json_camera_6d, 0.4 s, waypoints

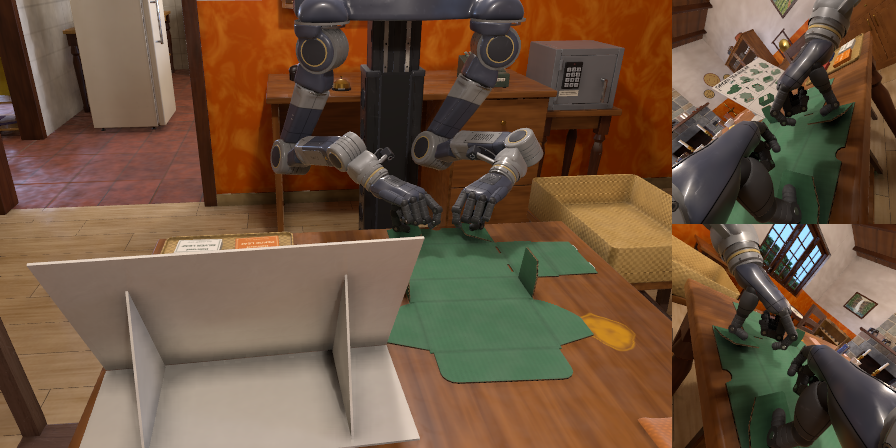R 179 18 1176, 32 93 17, 71 -11 -69, 30, tips 15 16 107, 16 78 107, 6 43 74, -10 40 66, -22 39 60. L 273 15 1180, -28 95 14, 65 8 75, 30, tips 16 -16 107, 16 -78 107, 6 -44 74, -10 -40 66, -21 -39 60. Base. Camera 1304, 0 -90 -43
{"right": {"position": [0.179, 0.018, 1.176], "rotation": [0.629, -0.338, 0.700, 0.711, -0.115, -0.694], "gripper": 0.030, "thumb": [0.015, 0.016, 0.107], "index": [0.016, 0.078, 0.107], "middle": [0.006, 0.043, 0.074], "ring": [-0.010, 0.040, 0.066], "little": [-0.022, 0.039, 0.060]}, "left": {"position": [0.273, 0.015, 1.180], "rotation": [-0.704, -0.301, 0.643, 0.654, 0.077, 0.753], "gripper": 0.030, "thumb": [0.016, -0.016, 0.107], "index": [0.016, -0.078, 0.107], "middle": [0.006, -0.044, 0.074], "ring": [-0.010, -0.040, 0.066], "little": [-0.021, -0.039, 0.060]}, "base": [0.000, 0.000, 0.000]}

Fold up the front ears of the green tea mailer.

{"right": {"position": [0.156, -0.004, 1.167], "rotation": [0.495, -0.369, 0.786, 0.792, -0.181, -0.584], "gripper": 0.030, "thumb": [0.015, 0.015, 0.107], "index": [0.016, 0.077, 0.107], "middle": [0.006, 0.043, 0.074], "ring": [-0.010, 0.040, 0.066], "little": [-0.021, 0.039, 0.059]}, "left": {"position": [0.296, -0.006, 1.175], "rotation": [-0.585, -0.344, 0.734, 0.741, 0.142, 0.657], "gripper": 0.030, "thumb": [0.016, -0.015, 0.106], "index": [0.016, -0.077, 0.108], "middle": [0.006, -0.043, 0.073], "ring": [-0.010, -0.040, 0.066], "little": [-0.021, -0.039, 0.060]}, "base": [0.000, 0.000, 0.000]}
